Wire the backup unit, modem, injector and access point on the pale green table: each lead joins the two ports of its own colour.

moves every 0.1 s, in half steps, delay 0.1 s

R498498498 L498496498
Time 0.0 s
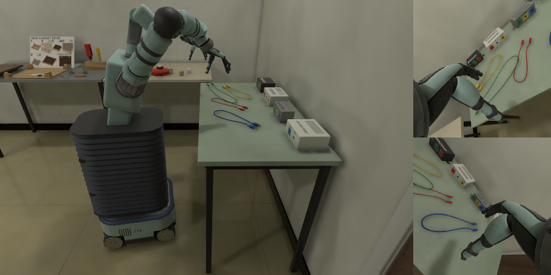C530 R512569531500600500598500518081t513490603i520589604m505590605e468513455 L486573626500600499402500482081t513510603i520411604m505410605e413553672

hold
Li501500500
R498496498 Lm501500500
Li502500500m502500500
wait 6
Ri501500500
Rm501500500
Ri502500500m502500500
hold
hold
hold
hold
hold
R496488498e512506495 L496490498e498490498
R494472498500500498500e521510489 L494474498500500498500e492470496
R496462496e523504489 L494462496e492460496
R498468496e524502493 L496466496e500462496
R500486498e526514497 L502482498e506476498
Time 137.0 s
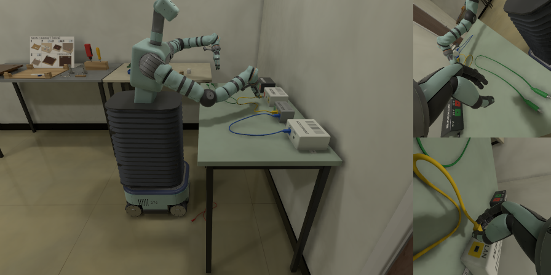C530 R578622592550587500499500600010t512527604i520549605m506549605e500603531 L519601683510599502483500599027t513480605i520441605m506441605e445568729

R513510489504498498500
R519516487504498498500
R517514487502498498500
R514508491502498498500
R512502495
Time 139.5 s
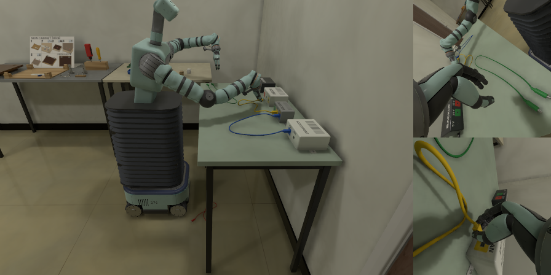C530 R581626590551586504497498600010t513526604i520548605m506549605e499603531 L519601683510599502483500599027t513480605i520441605m506441605e445568729

hold
R502498500
R508498500502500500500
R512498497502502500500
R514496497502502500500
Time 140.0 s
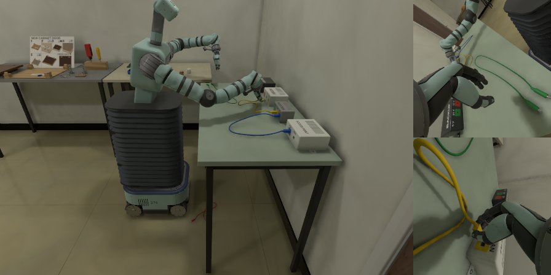C530 R582627590551586504497497600010t513526604i520548605m506549605e500603532 L519601683510599501483500599027t513480605i520441605m506441605e445568729

R514496499502502500500
R510496499t498514496i499495498m499492497
R510496497
R510496497
R508496496
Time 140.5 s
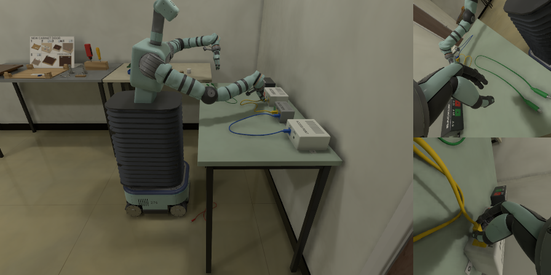C530 R586627590551586504498496600010t511526604i520549605m505550605e501600534 L519601683510599502483500599027t513480605i520441605m506441605e445568729

R506498496
hold
hold
hold
R500498498
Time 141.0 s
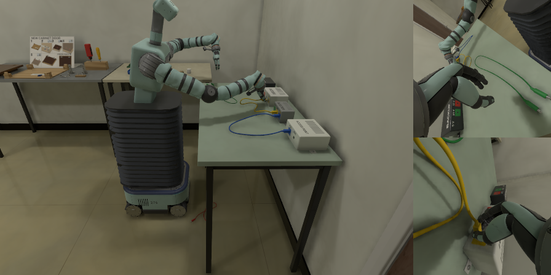C530 R587626590551586504499496600010t511527604i520549605m505549605e502599535 L518600683510599502483500599027t513480605i520441605m506441605e445568729

R494498498
R488500499
R480498499
R474496497t502514496i499494498
R474494497
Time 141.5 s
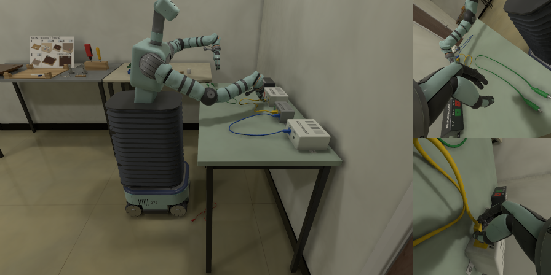C530 R584627590551586504499496600010t510527604i520549605m505550605e501601533 L519601683510599501483500599027t513480605i520441605m506441605e445568729

R480496497
R488498499
hold
hold
hold
R500496498502500494500
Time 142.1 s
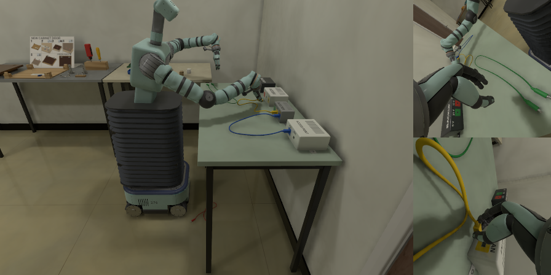C530 R581627590551586504499496600010t510527604i520549605m505550605e499604531 L519601683510599501483500599027t513480605i520441605m506441605e445568729

R502496498501498490500
R506496498501498484500t503514495
R510498497503498480500
R510498497503498484500
R508496498503498488500
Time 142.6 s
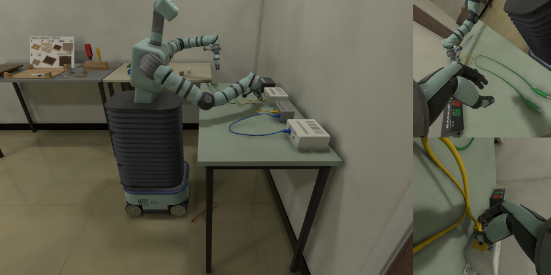C530 R583627590560580506497495600010t511527604i520549605m505550605e497607530 L519601683510599502483500599027t513480605i520441605m506441605e445568729

R508496498
R510498497500500498500
R510496499
R510496497
R506498496
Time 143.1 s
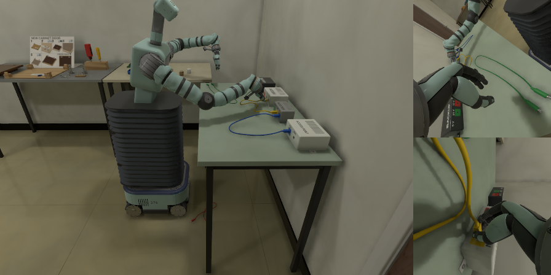C530 R586626590564576507496494600010t511527604i520549605m505549605e498606531 L519601683510599502483500599027t513480605i520441605m506441605e445568729

R506498498
hold
hold
hold
hold
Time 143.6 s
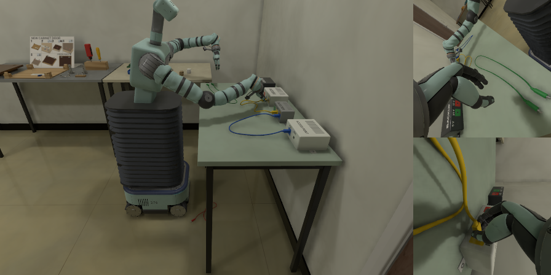C530 R587626590564576507495494600010t514526604i520549605m505549605e498605532 L519601683510599502483500599027t513480605i520441605m506441605e445568729

hold
hold
Rt498514496m499492496
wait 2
R502498496
hold
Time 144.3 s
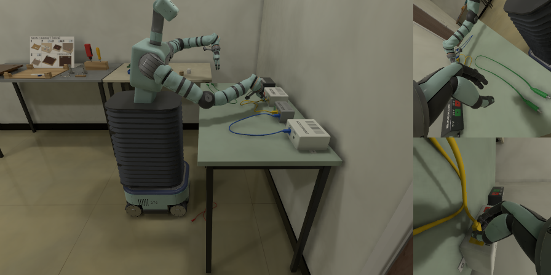C530 R587626590564576507495494600010t514526604i520549605m504549605e498605532 L518601683510599502483500599027t513480605i520441605m506441605e445568729

hold
R502498498
Rt497515495
hold
hold
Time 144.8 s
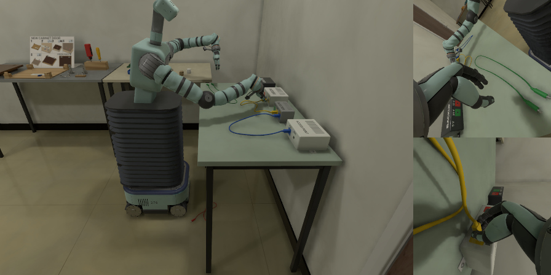C530 R587626590564576507496494600010t513526604i520549605m504549605e498605532 L519601683510599502483500599027t513480605i520441605m506441605e446568729

hold
hold
hold
hold
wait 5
Rt496515495m501493497
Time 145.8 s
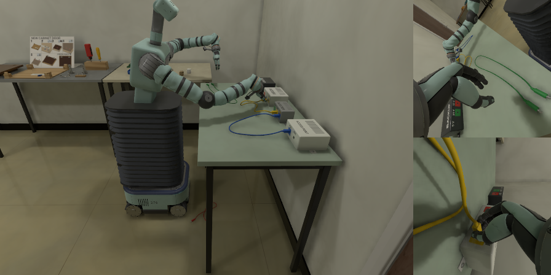C530 R587626590564576507496494600010t513526604i520549605m504549605e498605532 L519601683510599502483500599027t513480605i520441605m506441605e445568729

hold
hold
R500498498
R498498500
R494498500
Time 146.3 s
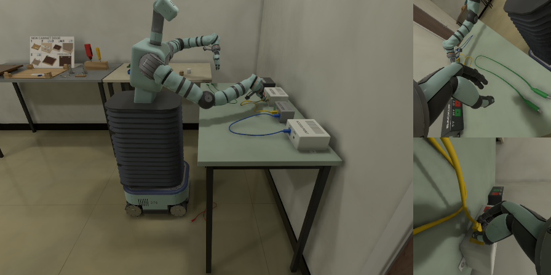C530 R587626590564576507496494600010t511526604i520548605m506550605e498605532 L519601683510599502483500599027t513480605i520441605m506441605e446568729

R490496499
R490496499t501514495i500496498m499491495
R492496498
hold
hold
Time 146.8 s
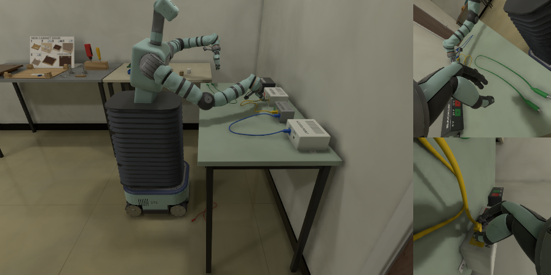C530 R586626590564576507496494600010t510527604i520548605m506551605e498606531 L519601683510599502483500599027t513480605i520441605m506441605e445568729

hold
R498496498500502498500
R496496498500506496500t502514496i499496499m499490496
R496498498502512494500
R498498500502518492500
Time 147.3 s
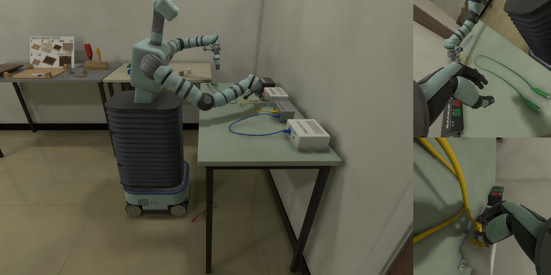C530 R586626590566575505499494600010t510527604i521548605m506551605e497607530 L519601683510599501483500599027t513480605i520441605m506441605e445568729

R498498500501520490500
R498498500501518490500
R496498500500514494500t503514496m498489495
R496498500500508496500
hold
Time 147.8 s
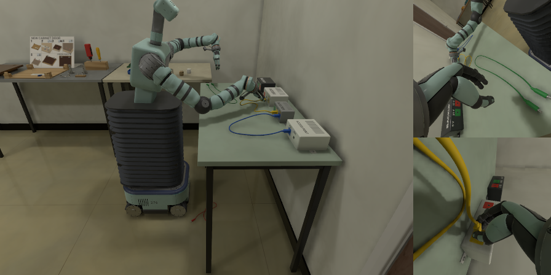C530 R586626590571570495514493599010t511527604i521549605m505550605e494612531 L519601683510599501483500599027t513480605i520441605m506441605e445568729

hold
hold
R500496498t500515495m500492496
R502494500
R502494500
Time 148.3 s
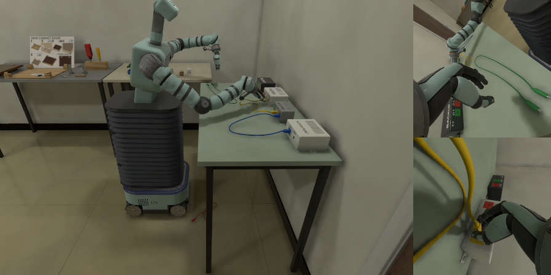C530 R586626590571570494515493599010t513526604i521549605m504549605e493612531 L519601683510599501483500599027t513480605i520441605m506441605e445568729

R502496498
R506496498
R508496498
R506496498
R504496498
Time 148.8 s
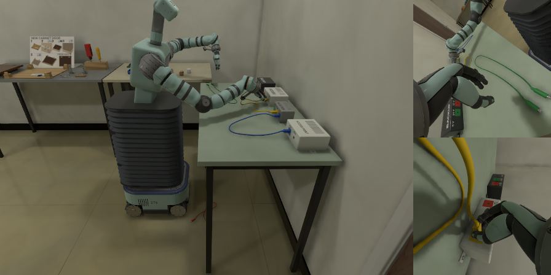C530 R588626590571570494514493599010t513526604i521549605m504549605e494611532 L519601683510599502483500599027t513480605i520441605m506441605e445568729

hold
hold
R504498498t501526489i497489496m500486493
R506498498t504538477i496482491m499480487
R510498495500502498500t505541474i496480490m499478486
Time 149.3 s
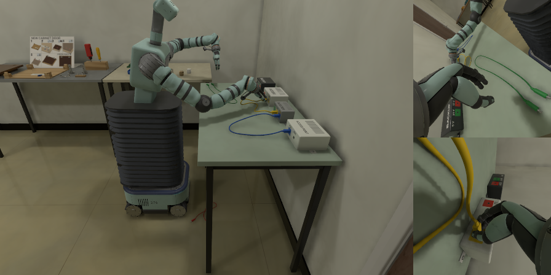C530 R588626590571570494514493599009t513527604i520548605m505549605e495611532 L518600683510599502483500599027t513480605i520441605m506441605e445568729

R514498493t505542473i496479489m498478486
R518498491
R521498489t506541473i497478489m498479488
R525500487
R523502487
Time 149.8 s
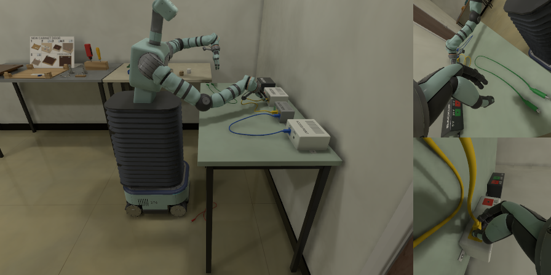C530 R590626590572570494515493599008t513528604i520548605m506549605e495610533 L518600683510599501483500599027t513480605i520441605m506441605e446568729

R519502487
R519502487
hold
hold
R508498494t503524490i498488495m498488495
R498496498t500499500i500499500m500499500
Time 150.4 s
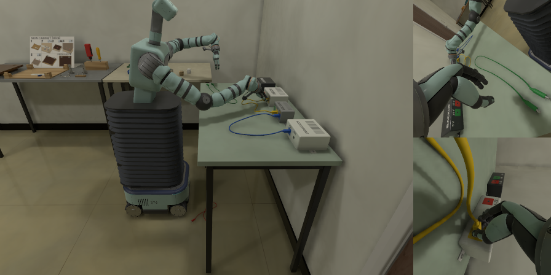C530 R590626590571570495514493599008t513528604i520548605m507550604e496609533 L518600683510599501483500599027t513480605i520441605m506441605e446568729

R496496498i500501500m500501500e494506508
Rt500499500i500502500m500501500e498502508
R498494498500498502500t501499500i500502500m500502500
R496494498500496506500i500503500m500503500
R494494496499494512500t500496500i500505500m500506500
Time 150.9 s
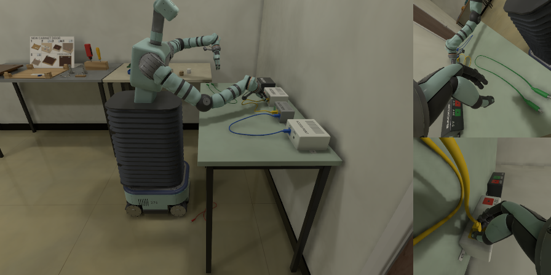C530 R590626590571570494514494599014t513525604i520551605m507552605e495610533 L519601683510599501483500599027t513480605i520441605m506441605e446568729

R492496496497490516500m499504500
R492496496497488518500t500498500
R492494496497488522500
R492494498497488522500t500501500i500501500
R492494498497488518500
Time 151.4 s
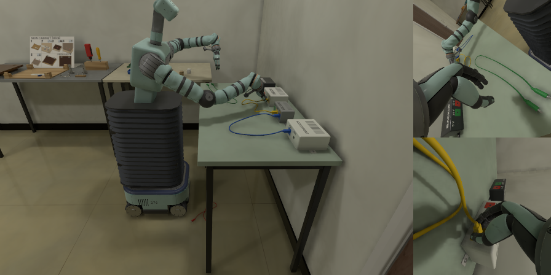C530 R588626590559580499506497600022t513522604i520555605m506556605e499603534 L519601683510599502483500599027t513480605i520441605m506441605e445568729

R494494498497492512500
R496496496498496508500
hold
R496496498
hold
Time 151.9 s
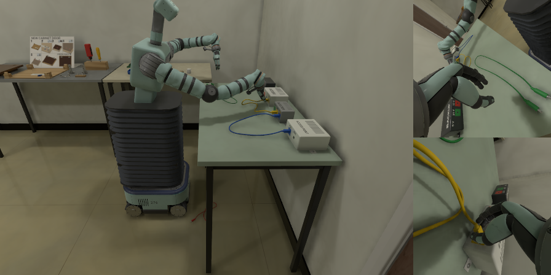C530 R587626590550586501499499600021t513522604i520556605m506556605e502598536 L519601683510599501483500599027t513480605i520441605m506441605e445568729

Rt500504500i500495500m500496500
hold
Rt500504500i500495500m500496500
Rt500504500i500495500m500496500
Rt500499500i500495500m500496500
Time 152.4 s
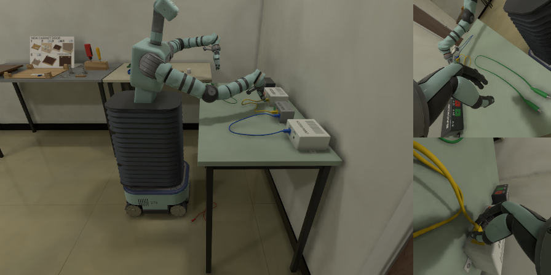C530 R587626590550586501499499600014t513525604i520551605m506552605e502598536 L519601683510599502483500599027t513480605i520441605m506441605e445568729

Ri500499500m500496500
Rt500504499i499498499m500499500
Rt501513496i499496498m499498498
Rt502519494i498492497m499495497
Rt502520493i498491497m499493496
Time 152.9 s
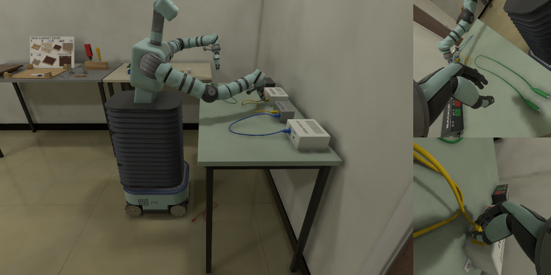C530 R587626590550586501499499600011t513526604i520550605m505550605e502598536 L519601683510599501483500599027t513480605i520441605m506441605e445568729

Ri498490497m500492497
hold
hold
hold
R500498496t502522491i498488495m499490495
R502498496t504535481i496481491m498484491
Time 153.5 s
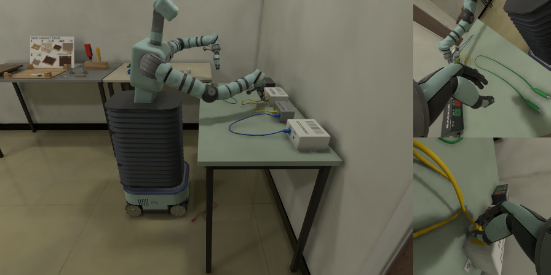C530 R587626590550586501499499600010t513527604i520550606m506550605e502598536 L519601683510599501483500599027t513480605i520441605m506441605e445568729

R508498494t506541473i495476487m498480487
R512498493i494478488
R514500491t506542472i491481490m495478488
R518500491i493479489m496477487
R519500489t506540473
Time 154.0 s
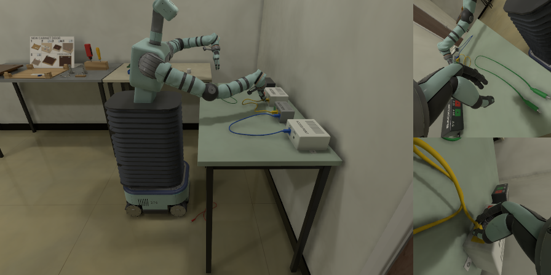C530 R588626589550587501499499600006t513530603i522547605m506551605e503597537 L518600683510599501483500599027t513480605i520441605m506441605e445568729

R520500491
Rt506540472i492476488m497475486
R520500491
hold
hold
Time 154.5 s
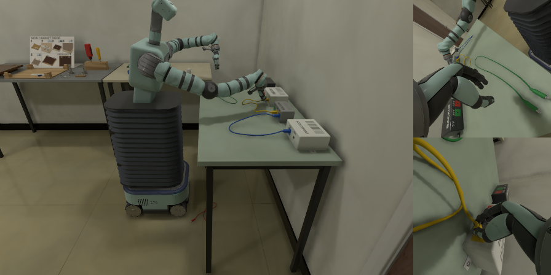C530 R588626589550587502498499600006t515532603i523548606m506552606e503595538 L518600683510599501483500599027t513480605i520441605m506441605e446568729

R518502493t505538474i491477488m497475486
R516502493t503533481i492480491m497478489
R510500493t502529485i493483492m498481491
R504498496t502526488i493484494m498482492
R500498496t501524489i493486494m498483492
R496496496t501523490i494487495m499484493
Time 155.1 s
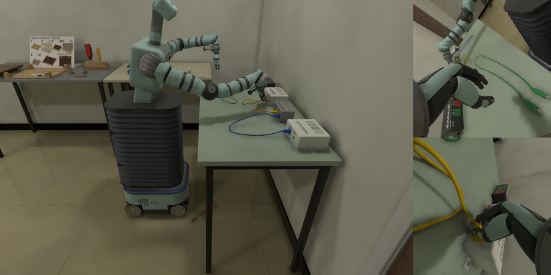C530 R588626589550587501498499600006t514531604i523547606m505552606e503596537 L519601683510599501483500599027t513480605i520441605m506441605e446568729

R496496496t502522491m496485494
R496494498
Rt503521492m499486494
hold
Ri498488496
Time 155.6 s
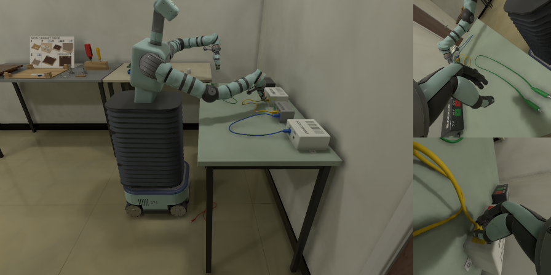C530 R587626589550587501499499600007t511529604i520547606m505551606e502598536 L519601683510599501483500599027t513480605i520441605m506441605e446568729

hold
Rt504521492i497489496m500487494
Rt503514495i498495497m500492496
Rt502501498i500505499m500501498
Rt502492500i500512500m500507499
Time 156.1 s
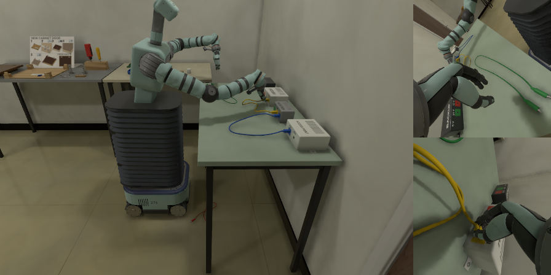C530 R587626589550586501499499600007t511529605i520546606m506551606e502598536 L519601683510599501483500599027t513480605i520441605m506441605e445567729

Rt501491500i500512500m500507499
Rt501490500i500512500m500507499
Rt500495500i499505500m500503500
Rt500499500i499501500
R496496498
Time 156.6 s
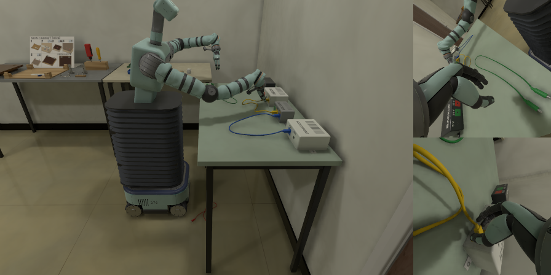C530 R587626589550586501499499600028t513519604i521560605m505559605e502598536 L519601683510599502483500599027t513480605i520441605m506441605e445568729

R492490496m500499500
R488478497
R476456497
R466434498
R462424498
